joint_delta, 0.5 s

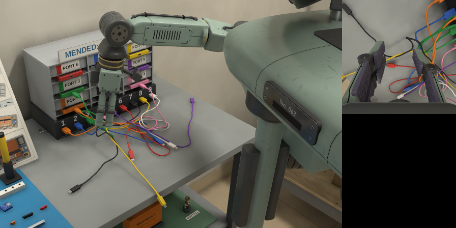R joints 17 103 -75 108 105 -90 11, 587 325 135, 2 17 -98, 99 -14 0, 46. Torso joints 617. Base. Camera -392 490 737, 80 -29 -52, -33 -94 2

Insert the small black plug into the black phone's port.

R369453469510486517293500 B500500500
